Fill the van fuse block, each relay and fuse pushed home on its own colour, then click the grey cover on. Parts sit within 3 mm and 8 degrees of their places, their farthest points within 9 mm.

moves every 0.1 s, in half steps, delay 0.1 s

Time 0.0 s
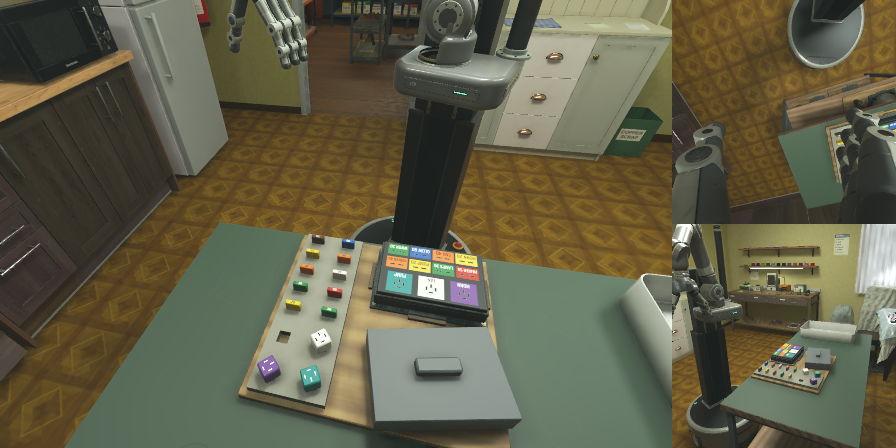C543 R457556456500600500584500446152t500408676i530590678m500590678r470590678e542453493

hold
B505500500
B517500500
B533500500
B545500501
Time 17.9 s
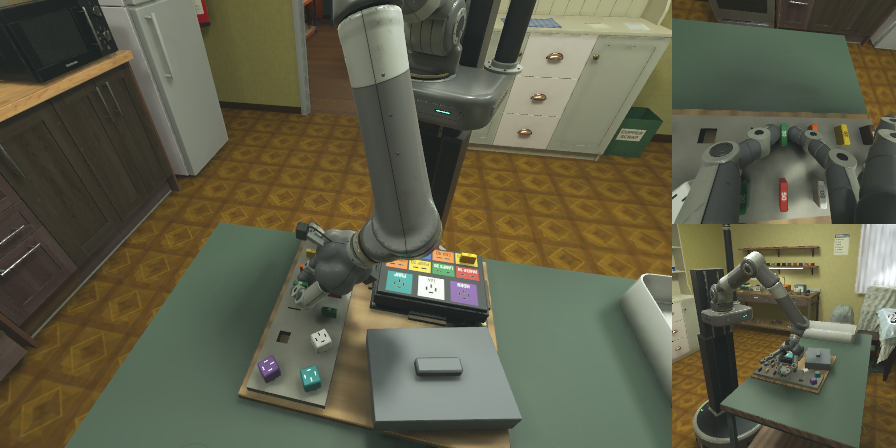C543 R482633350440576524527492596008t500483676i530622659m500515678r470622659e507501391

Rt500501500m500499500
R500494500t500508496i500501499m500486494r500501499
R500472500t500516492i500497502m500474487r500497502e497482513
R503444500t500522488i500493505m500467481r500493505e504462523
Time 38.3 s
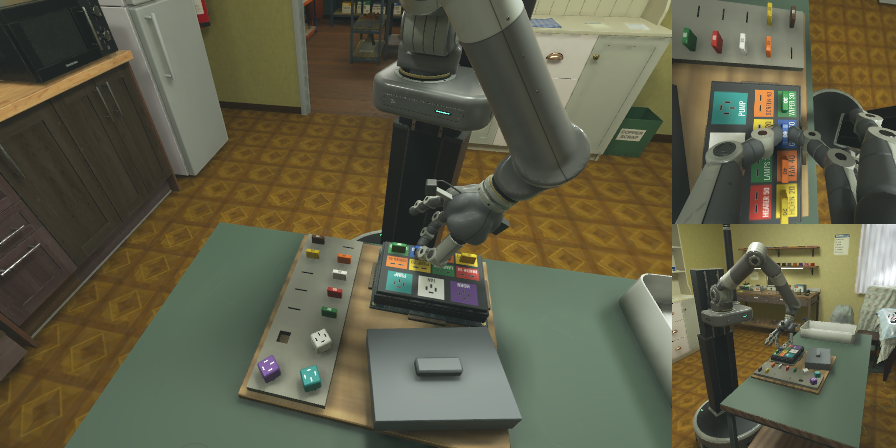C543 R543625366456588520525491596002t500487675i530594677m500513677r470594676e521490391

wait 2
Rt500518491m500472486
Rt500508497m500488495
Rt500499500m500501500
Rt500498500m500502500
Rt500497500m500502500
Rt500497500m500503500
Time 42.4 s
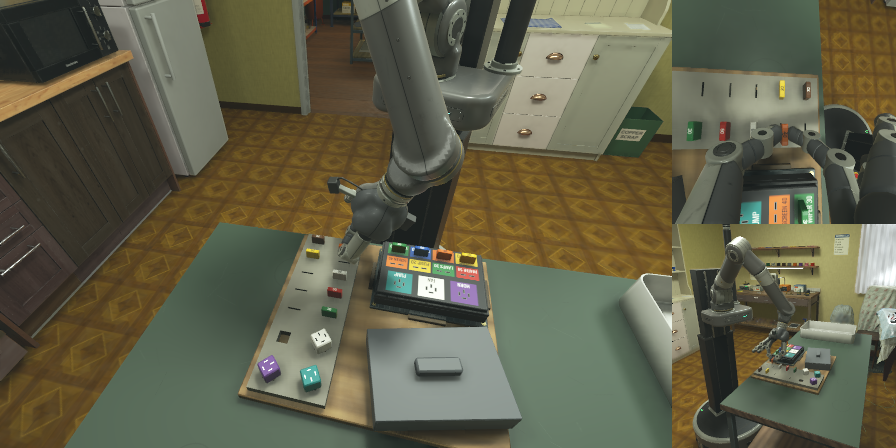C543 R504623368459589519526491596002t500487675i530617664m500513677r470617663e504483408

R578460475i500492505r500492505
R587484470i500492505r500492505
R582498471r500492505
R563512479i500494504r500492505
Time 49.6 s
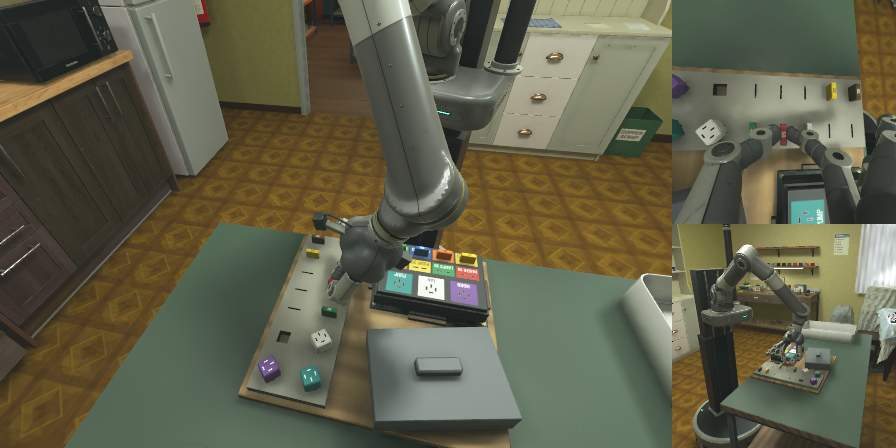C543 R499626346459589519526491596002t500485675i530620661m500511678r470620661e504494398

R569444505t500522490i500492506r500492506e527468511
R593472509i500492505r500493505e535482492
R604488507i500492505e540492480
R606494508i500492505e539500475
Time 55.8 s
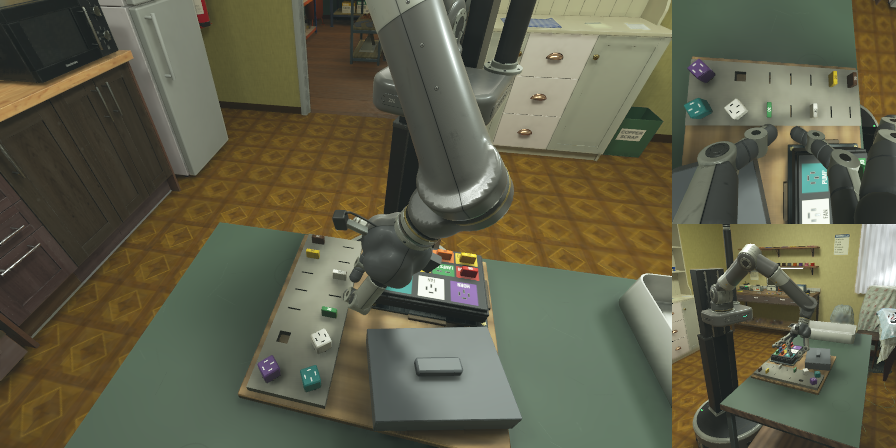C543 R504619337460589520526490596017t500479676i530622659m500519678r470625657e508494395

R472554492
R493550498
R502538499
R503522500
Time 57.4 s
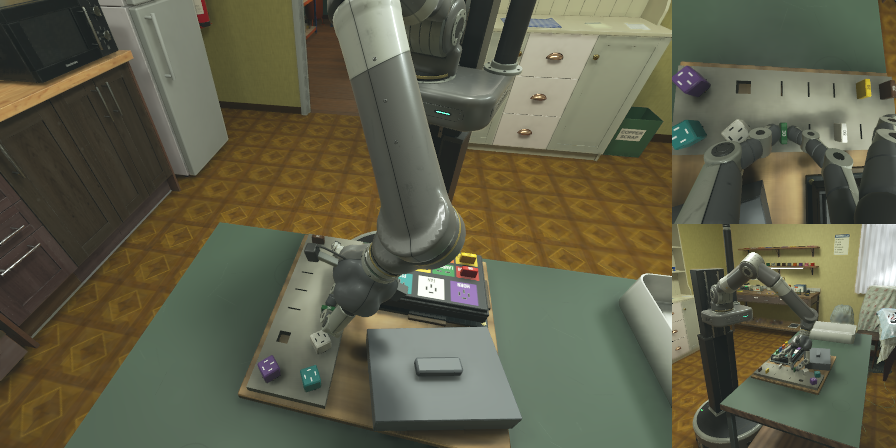C543 R496632335459589520526491596006t500484676i530621660m500513679r470625657e505502392

R530422511i500493506r500492506e517448527
R558440520t500522489i500495504m500467481r500492506
R583466528t500521490i500497502r500492506
R592486530i500497502r500492505
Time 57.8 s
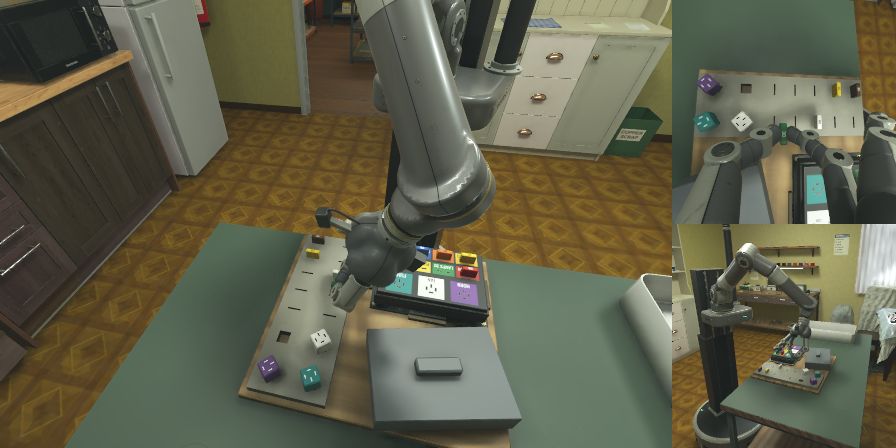C543 R503615338459589519526491596002t500486675i530612668m500511678r470616664e508491397

R594494531502498499500i500497502r500492505
R595496533i500497502r500492505e528490493
R595496533r500492505e528494490
R594498531r500492505e533496486
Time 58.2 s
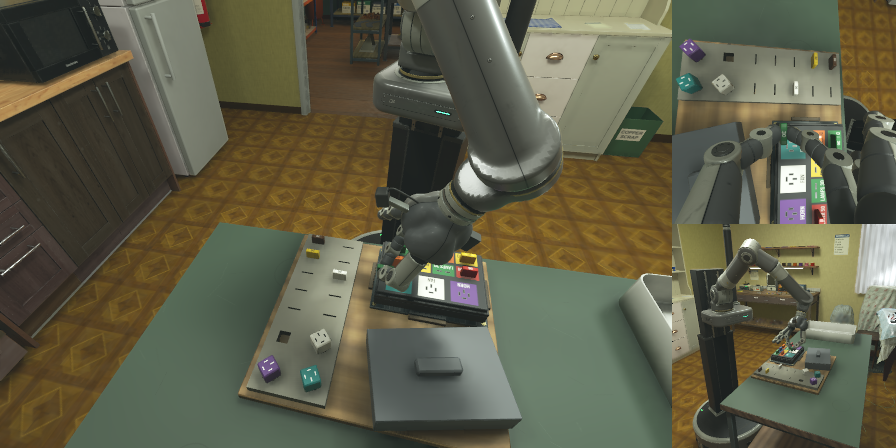C543 R524613345459589519525491596002t500486675i530609670m500511678r470606671e515487397

R591498531e534496485
R584500529e531500484
R574506527e527506483
R554520518e520516481
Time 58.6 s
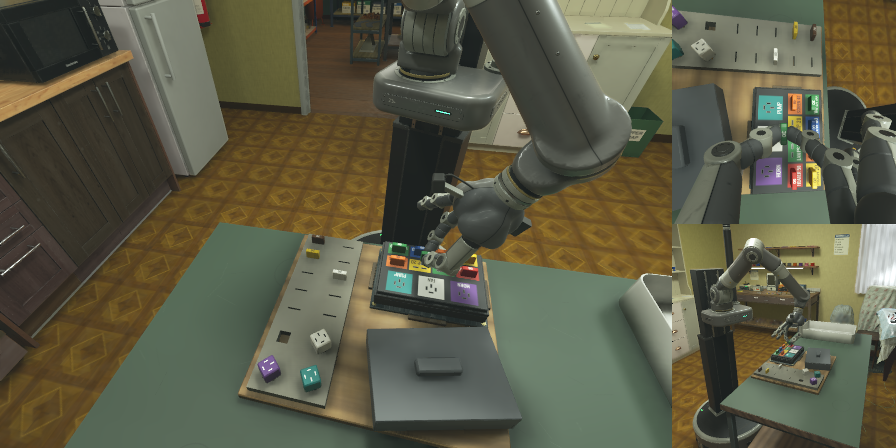C543 R544613351459589519525491596002t500486675i530607671m500511678r470599675e523486394

R533528512e513522479
R515528506e506520482
R504524502e500516487
R500516500e499510493
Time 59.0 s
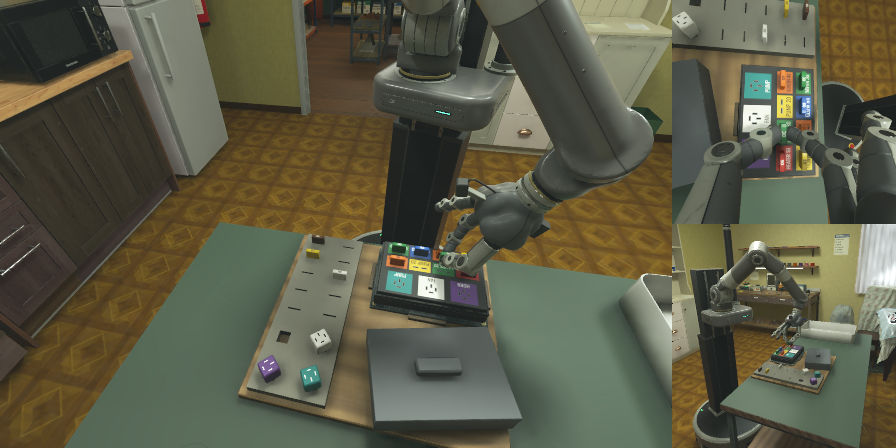C543 R552618354459589519526491596002t500486675i530607671m500511678r470598675e526489390

Re497504497
hold
R498500501
hold
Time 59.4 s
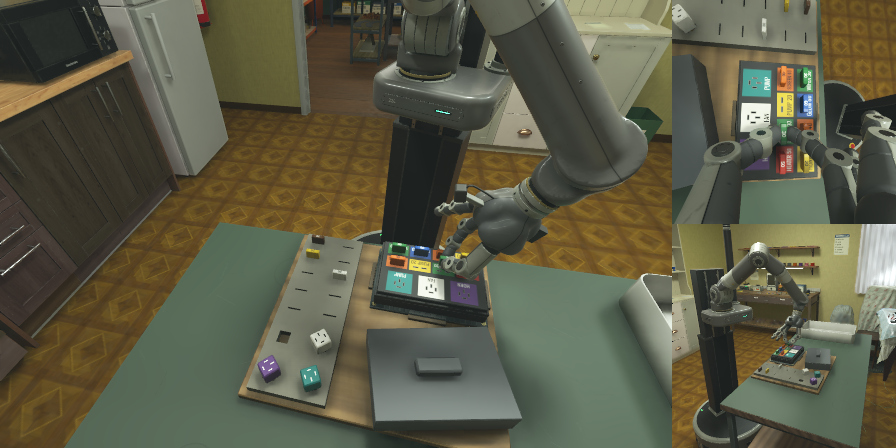C543 R552620354460589519525491596002t500486675i530607671m500511678r470598675e526491389

hold
R501502502
R500506503
R500510503
R500514500
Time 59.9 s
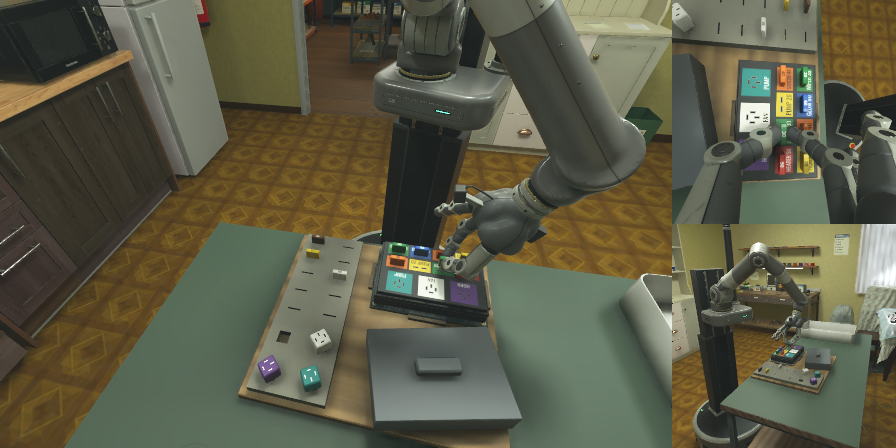C543 R552621355460589519525491596002t500486675i530607671m500511678r470598675e526491388

R500516500
R500514500
R500510500
hold
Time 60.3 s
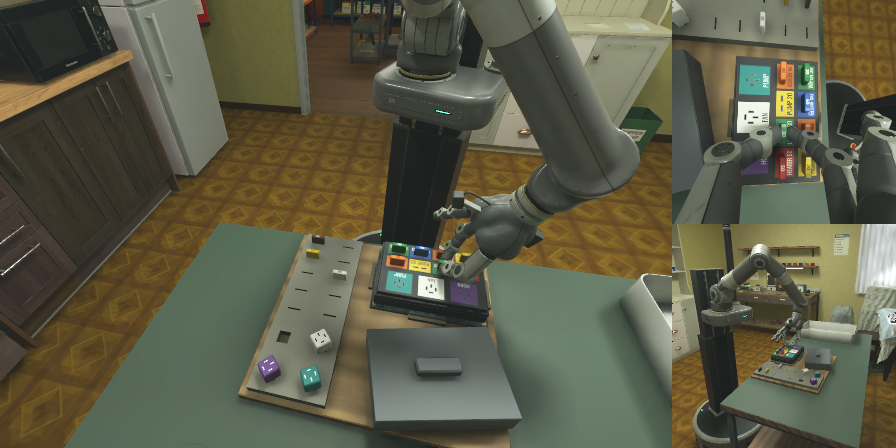C543 R552624355460589519526491596002t500486675i530607671m500511678r470598675e526493387

hold
R500510500
R500518500
R500524500
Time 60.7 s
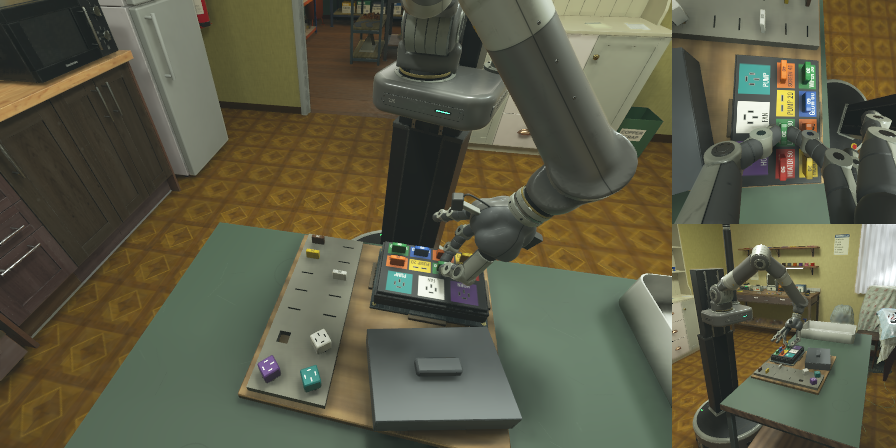C543 R552625355460589519526491596002t500486675i530607671m500511678r470598675e526494386

R500524500
hold
hold
R500510503
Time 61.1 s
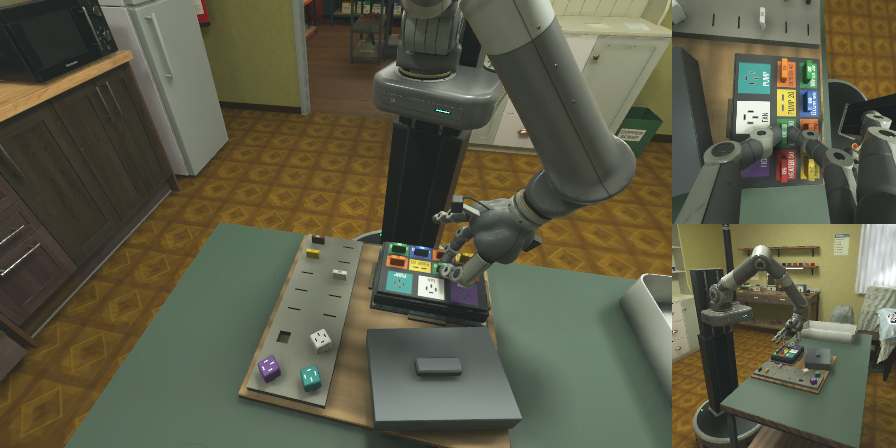C543 R552626354459589519526491596002t500486675i530607671m500511677r470598675e527495386

R500498503
R498496501
hold
hold
R500498500t500511495m500482492
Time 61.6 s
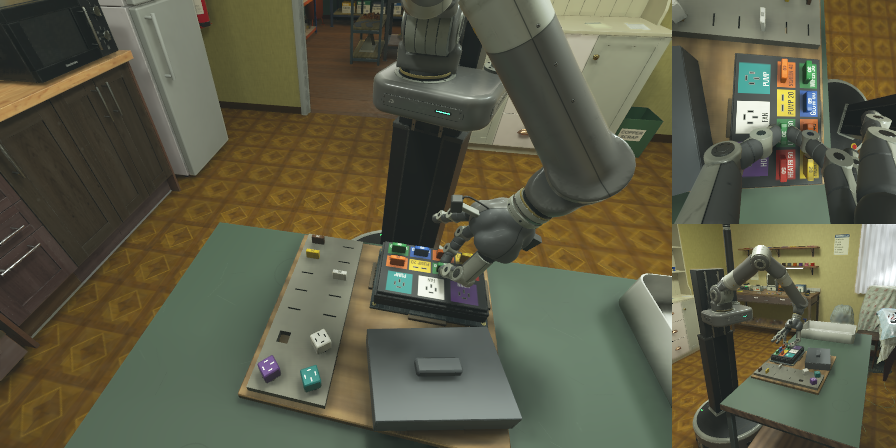C543 R552625355460589519525491596002t500486675i530607671m500511677r470598675e526494386

Rt500501500m500499500
Rt500498500m500501500
Rt500497500m500503500
Rt500497499m500503499
Rt500497499
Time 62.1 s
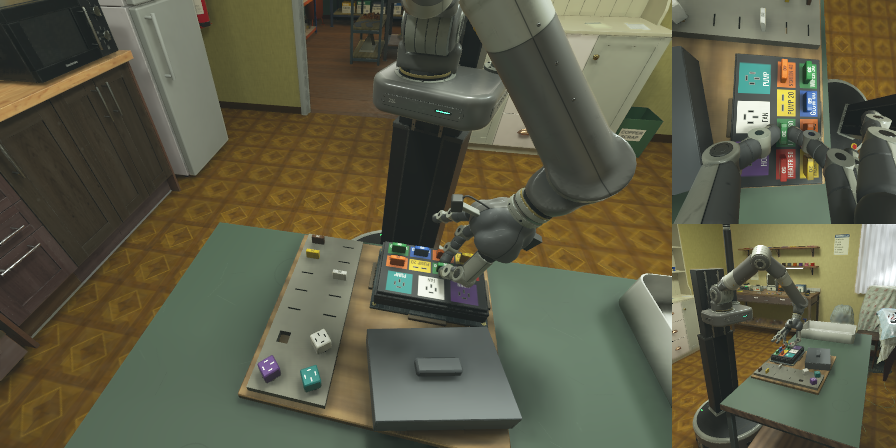C543 R552625355460589519525491596007t500483675i530607671m500513678r470598675e526494386

Rt500498500m500503500
Rt500499500m500503500
R498484501m500504501
R497458503t500501500e497474521
R475448508t500500501i500505497r500508496e483464535
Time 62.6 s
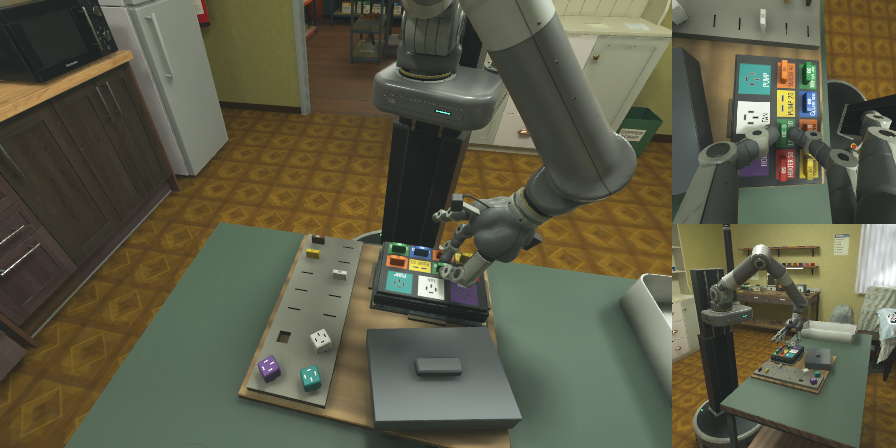C543 R552624355460589519525491596012t500481675i530607671m500516677r470598675e526493387

R434460518t500499500i500510493r500515491e466460547
R405478524t500499500r500514491e456466550
R395496527t500499500i500508494r500517488e453476547
R395504527i500506495r500513489e455482543
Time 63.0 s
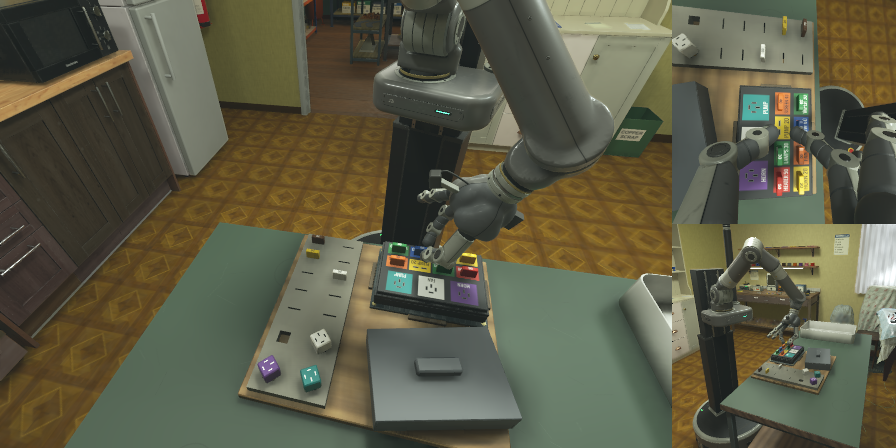C543 R543615357460590519525491596014t500481675i530613667m500518678r470608670e520484397

R397506526i500505495r500510491e459484542
R395506527i500505496r500506495e461488540
R396506529i500505496e462490542
R398508527e465492539
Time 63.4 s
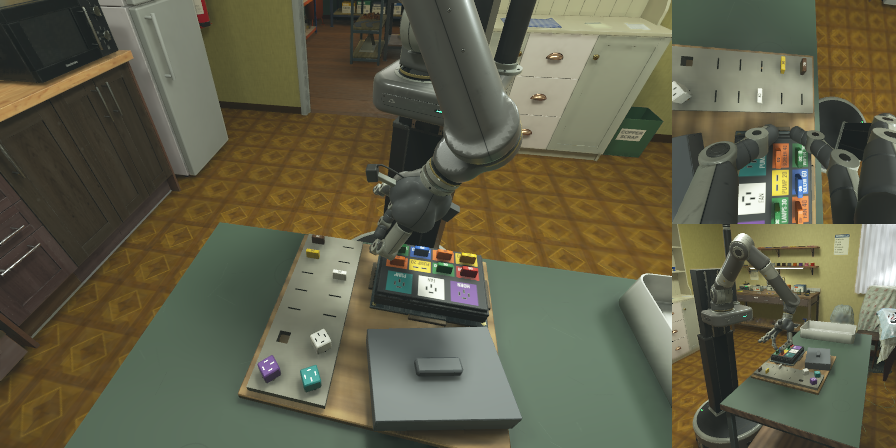C543 R516616364460590519525491596014t500480675i530618663m500518678r470623658e510481406

R397510526i500505496e465496537
R404518525i500503497e466504528
R417532522e466516515
R443546516i500502498e469528497
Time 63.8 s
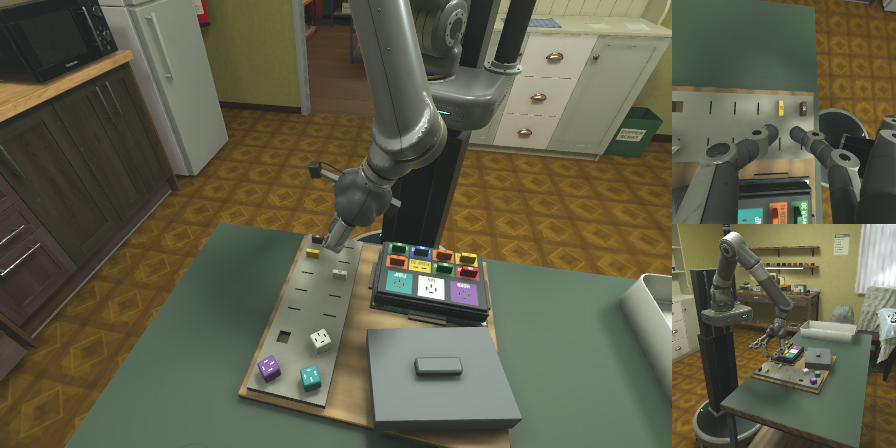C543 R497618369460590519525490596014t500480675i530623658m500518678r470625657e502480415

R474552506i500504496e476536481
R493550501e485534476
R500538500i500504496e491528479
R503522500i500504496
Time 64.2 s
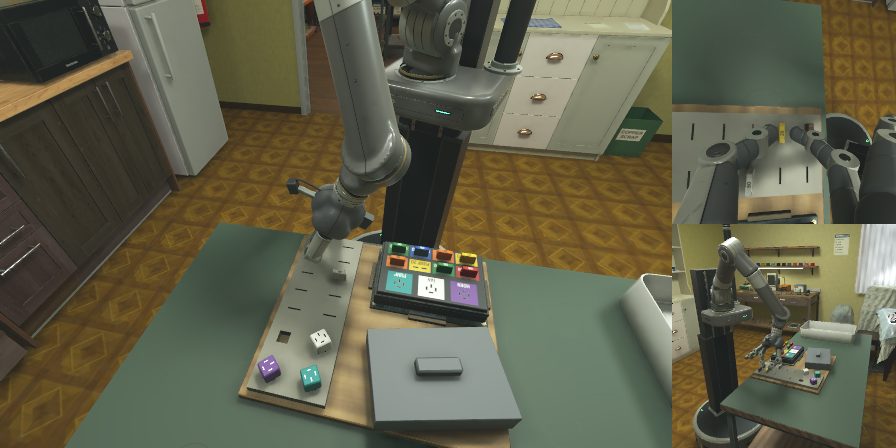C543 R486630372460590520525490596014t500480675i530622660m500518678r470625657e496487412

hold
Ri500503497
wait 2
Rt500503500m500496500
R500500500
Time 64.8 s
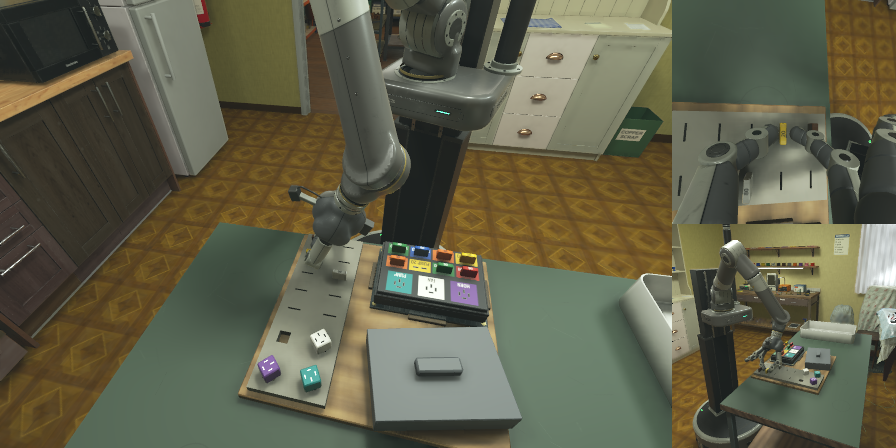C543 R486633372460589519525491596014t500480675i530621660m500518678r470625657e495489411

Rt500504500m500495500
Rt500504501m500495500
Rm500495500
Rt500502499i500503497m500495498
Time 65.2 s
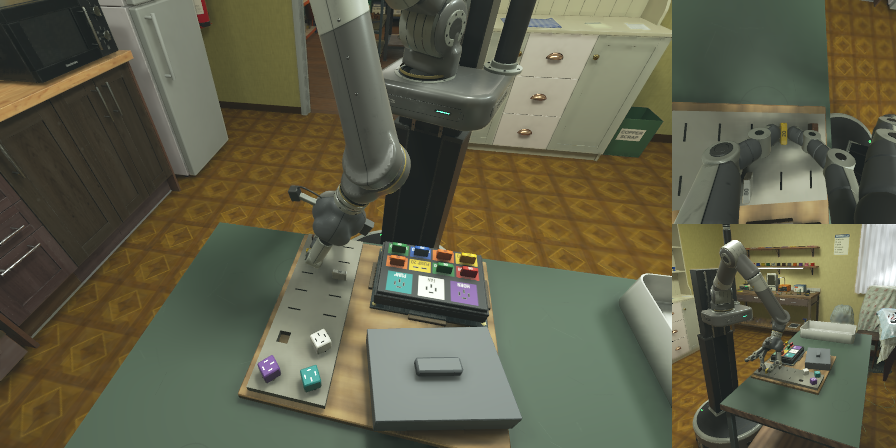C543 R486633372460589519525491596007t500483675i530621660m500514678r470625657e495489411

Rt500510495i500500499m500482491r500496504
Rt500518491i500497503m500471484r500493506
Rt500521489i500494505m500469482r500493506
Rt500521490i500494505m500469483r500492506
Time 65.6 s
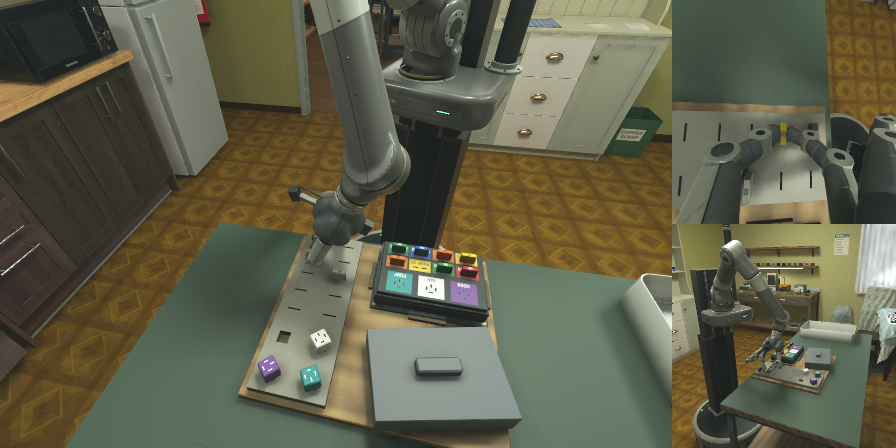C543 R486633372460589519525491596003t500485675i530617663m500511677r470620661e495489411

Ri500493505r500492506
Ri500494504r500492506
R500484500i500496503r500492505
R500456500i500495503r500492505
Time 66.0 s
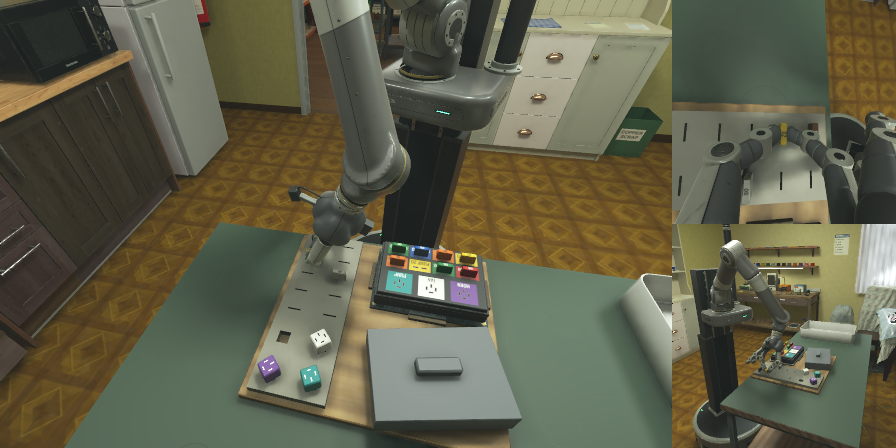C543 R486633372460589519525491596002t500485675i530610668m500511677r470612667e495489411

R510432497
R532418492i500498501r500493504
R560430484i500497502r500494503e538460515
R585460477i500496502r500494503e534484488
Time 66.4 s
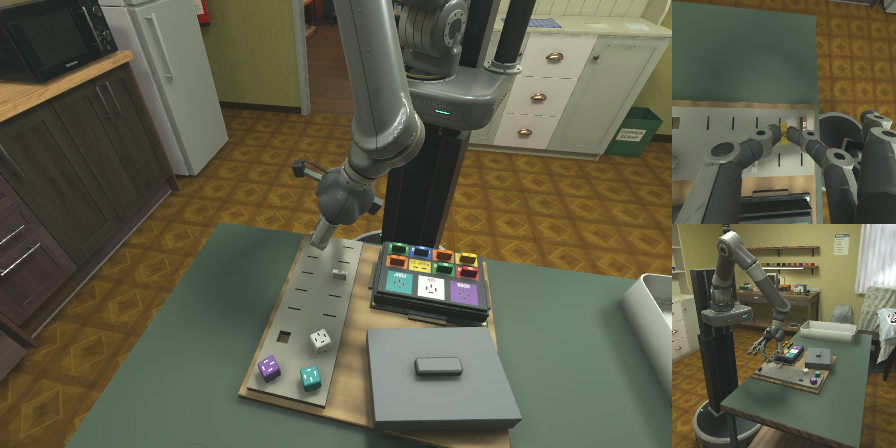C543 R491617371460590519525491596002t500485675i530606671m500511677r470603673e501479416

R599484472e533502465
R605494470i500498501r500496502e534510456
R607496469i500498501r500496502e536514452
R605496470i500497501e537516454
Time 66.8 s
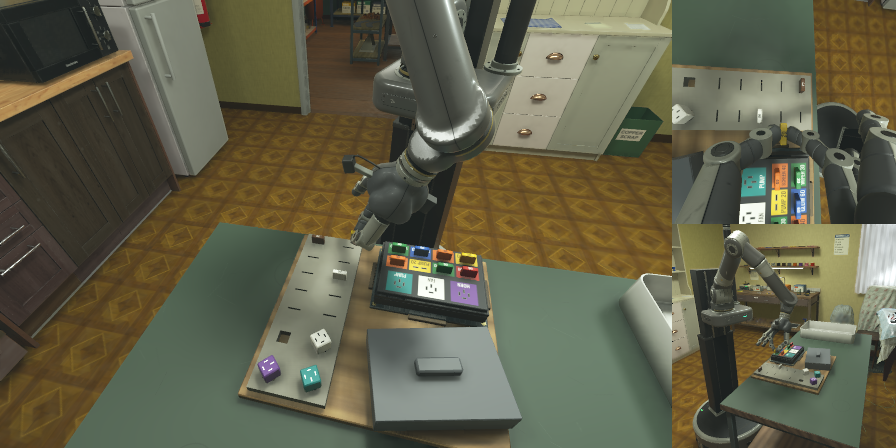C543 R513613365459589519525491596002t500485675i530602673m500511677r470598675e509478411

R602498473e537518454
R593502475e537520457
R577510480i500496501r500499500e531524459
R558522486
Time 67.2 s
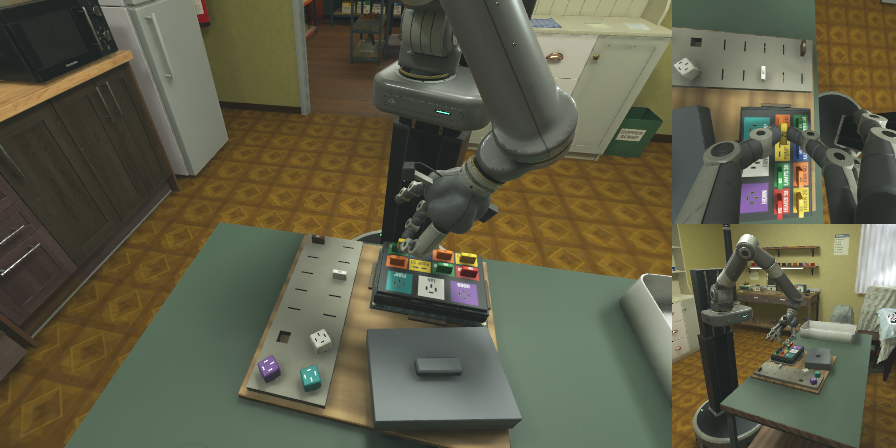C543 R532613359459589519525491596002t500485675i530599675m500511677r470596676e517481401

R534528490
R513530497
R502522499
R497512500
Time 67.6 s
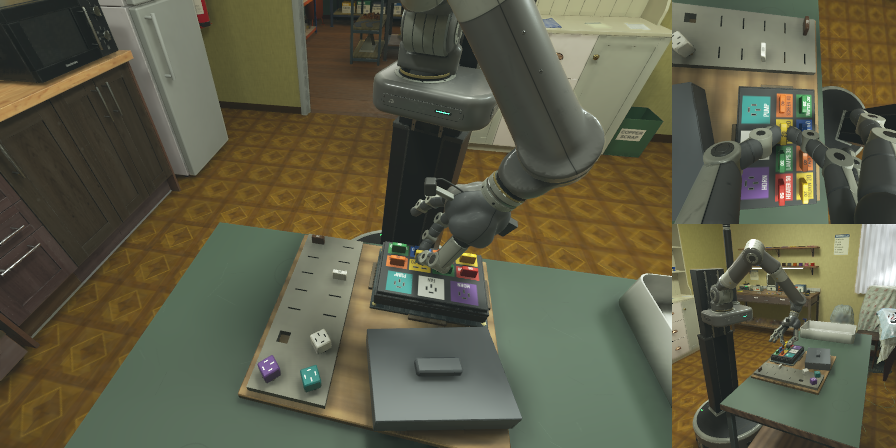C543 R541619357459589520526490596002t500485675i530595676m500511677r470595676e521487394

hold
R500500500
hold
hold
R501502502500498500500
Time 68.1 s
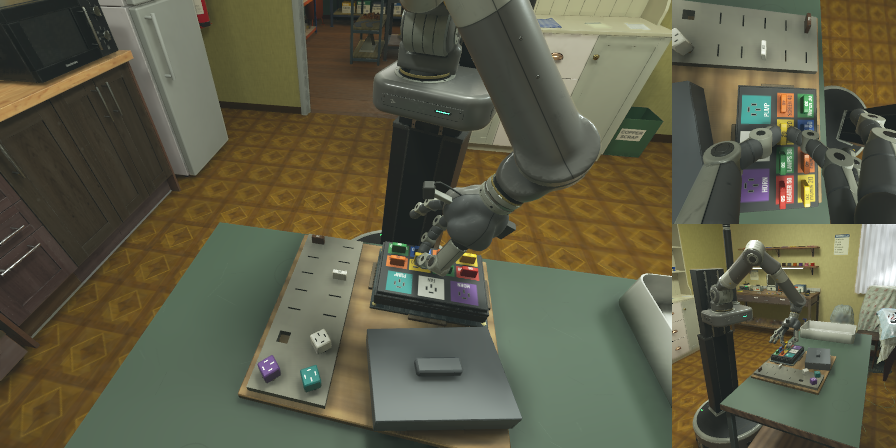C543 R541620357460589519525491596002t500485675i530595676m500511677r470595676e520488393

R501506502
R501510502
R500512500
R500514500
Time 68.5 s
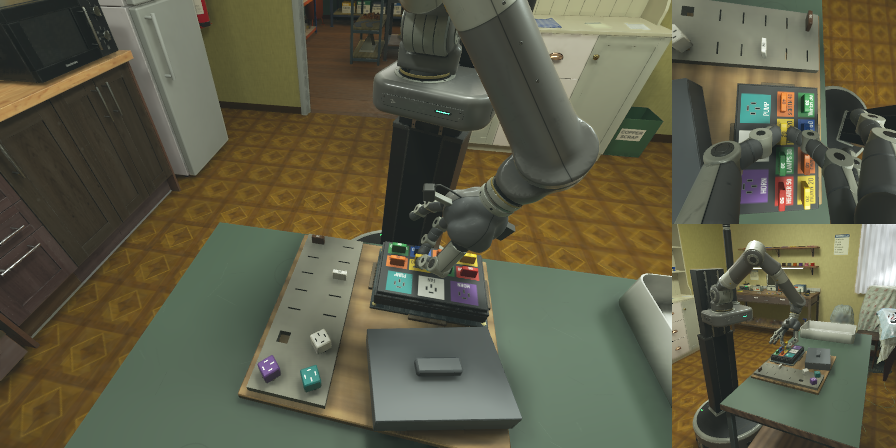C543 R541622357459589519525491596002t500485675i530595676m500511677r470595676e521489392

R500516500
R500510500
hold
hold
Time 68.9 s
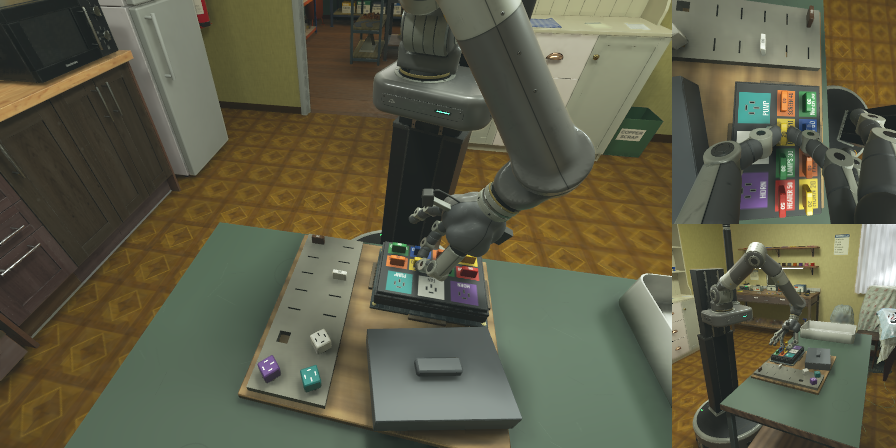C543 R541624357459589519525491596002t500486675i530595676m500511677r470595676e521490391

R500510500
R500520500
R500524500
R500524500
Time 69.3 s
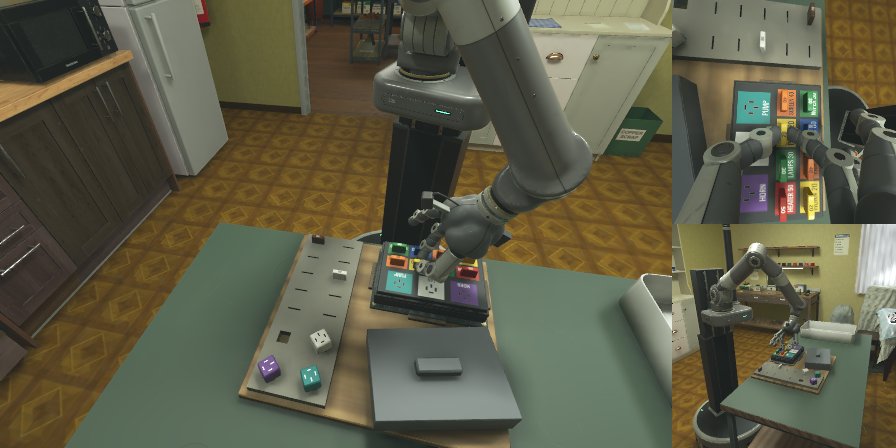C543 R541626357459589519525491596002t500486675i530595676m500511677r470595676e521491390

hold
hold
R501510502
R501498502e494498505
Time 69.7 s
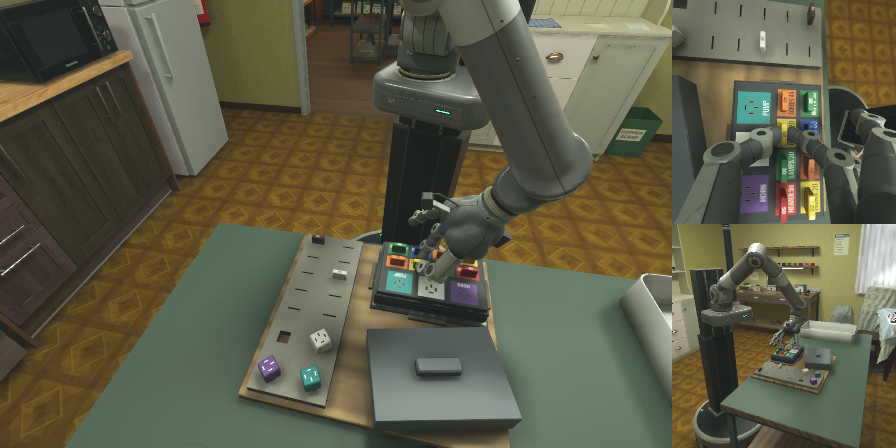C543 R541626357459589519525490596002t500486674i530595676m500511677r470595676e521492390

R501496502e494500502
hold
R500498500
hold
Rt500515493m500476488
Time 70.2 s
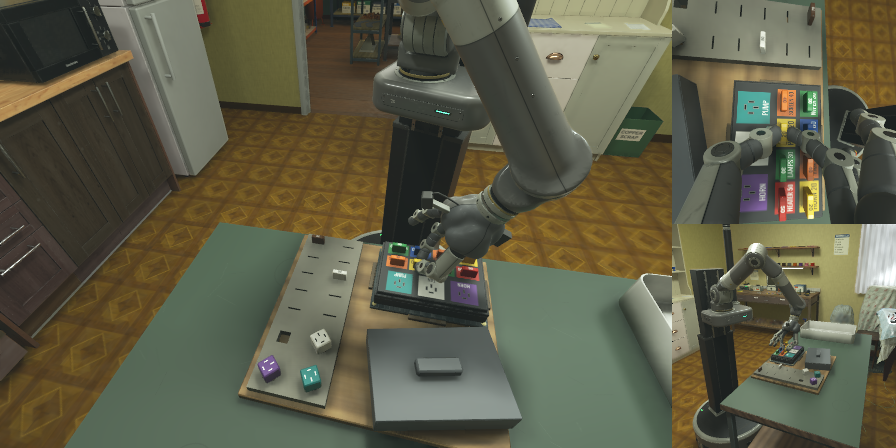C543 R541625357460589519525491596002t500486675i530595676m500511677r470595676e520491390

Rt500505498m500491497
Rt500499500m500501500
Rt500498500m500502500
Rt500497500m500503500
Rt500496500m500504500
Rt500487500i500513493m500515500r500514492
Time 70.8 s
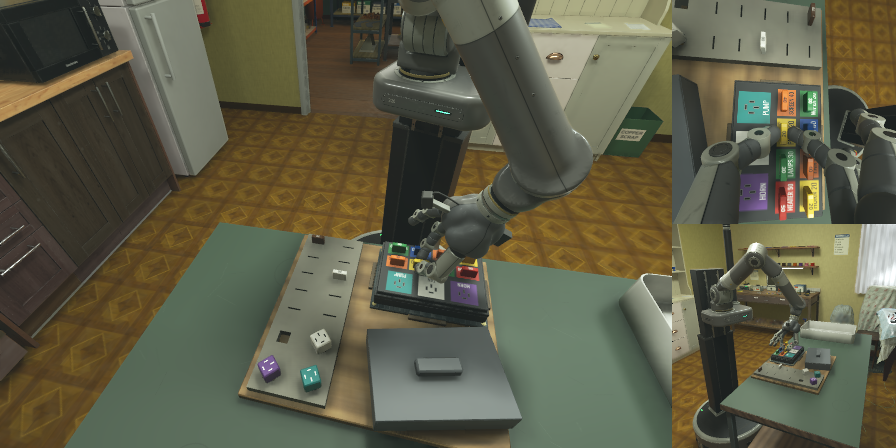C543 R541625357460589519525491596007t500483675i530595676m500514677r470595676e520491390

Rt500487500i500520489m500519500r500517491
Ri500518490m500520501r500517490
Rt500494501i500517488m500519502r500515490
Ri500511491m500518502r500514490
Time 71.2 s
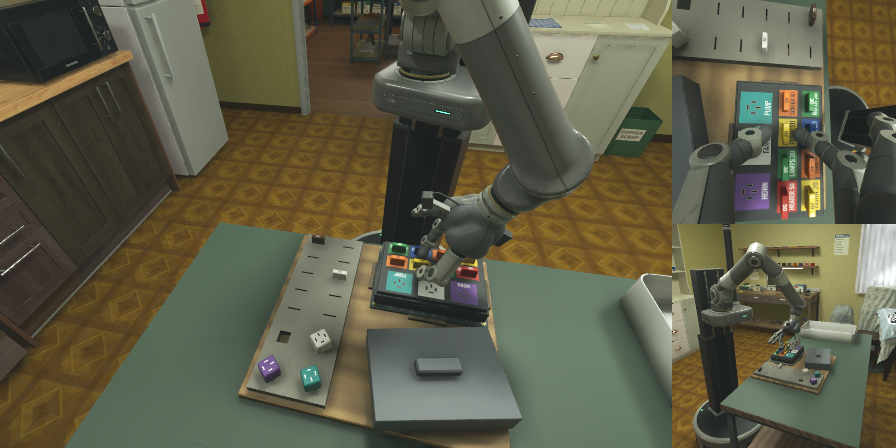C543 R541625356460589519524491597029t500471675i530613666m500523675r470611667e520491391

Ri500510493m500518503
R501498507m500517503r500506495
R501474507m500517504
R499452506500496500500r500502498
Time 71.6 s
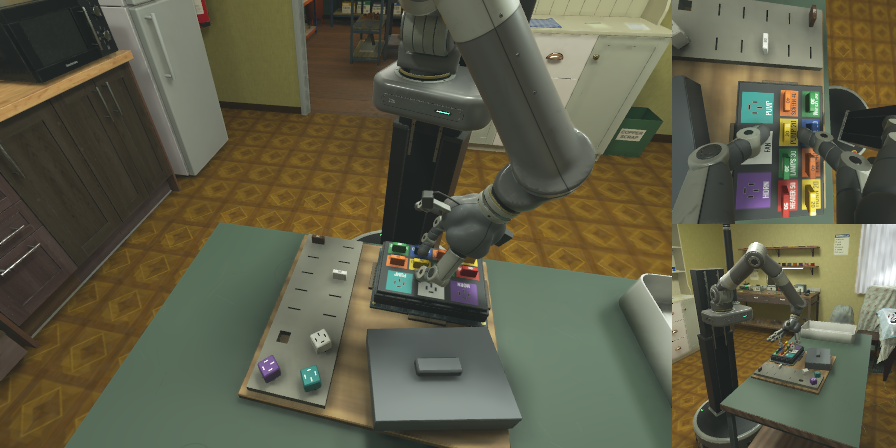C543 R541624356460589519525490596037t500469676i530624657m500529676r470623658e520491391

R493452501500484500500m500512503
R484464493501470502500m500496500r500501499
R477478485501464502500m500489499
R475484482500462500500m500488499
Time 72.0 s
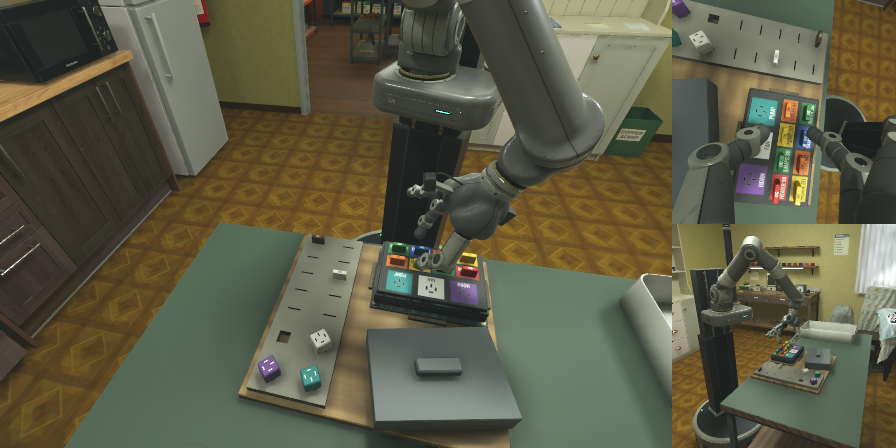C543 R539615355457589513509490599048t500469676i530624657m500540679r470625657e521483397

R472490482498462501500m500492499e489484522
R469494482498464501500i500501500
R471496480501464502500
R471498480501462502500m500499500
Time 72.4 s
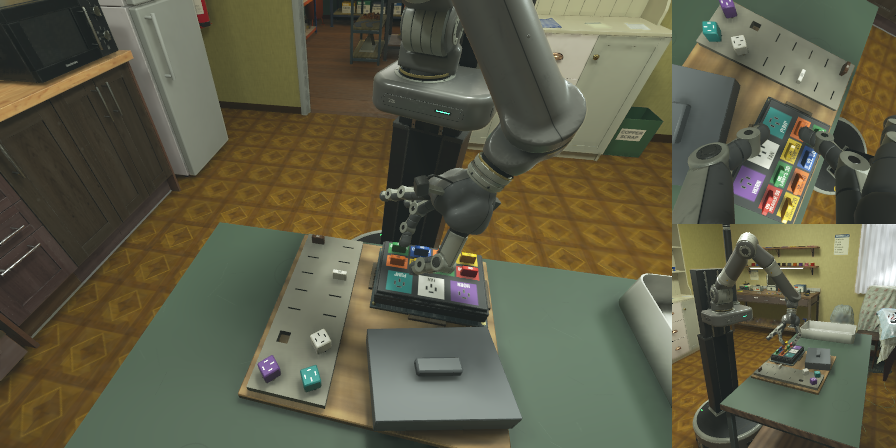C543 R532613351455589500481490598038t500469676i530625657m500530678r470625657e519479402

R471500480498462501500
R469498482498464501500
R469500481500464500500
R468502480500464500500e478494524
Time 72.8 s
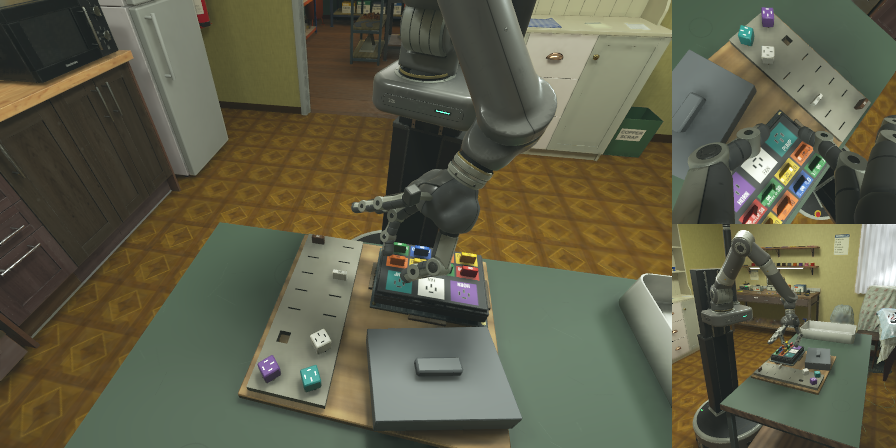C543 R526612346456589487453490588037t500469676i530624658m500529678r470625657e518476406

R469500482500464500500e476494525
R469500482498464501500
R470500483498466501500
R473502483500468500500e507484518
